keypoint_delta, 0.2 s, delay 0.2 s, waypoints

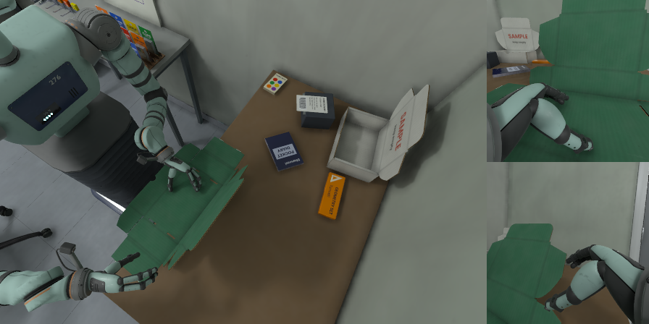R -239 644 26, 65 57 50, 76 -45 -48, 70, tips 13 -2 105, 18 81 106, 3 81 105. L -195 779 268, 5 67 -74, -100 9 1, 78, tips 15 5 103, 18 -85 105, 4 -86 105. Base. Camera 1574, 1 90 43, 100 -1 0

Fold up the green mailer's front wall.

R502501496497501503503498497t500500500i500499500m500500500 L502509500514499500485505501t496497500i500500500m491509501 B500500500
